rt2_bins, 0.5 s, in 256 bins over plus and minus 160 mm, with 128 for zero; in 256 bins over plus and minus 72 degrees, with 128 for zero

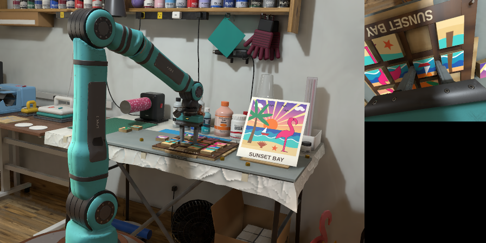R 549 103 44, 0 0 -100, -42 91 0, 52. Camera -438 -1140 440, 60 78 -19, 80 -60 5

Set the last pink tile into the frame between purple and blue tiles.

0 127 130 145 128 128 127 135
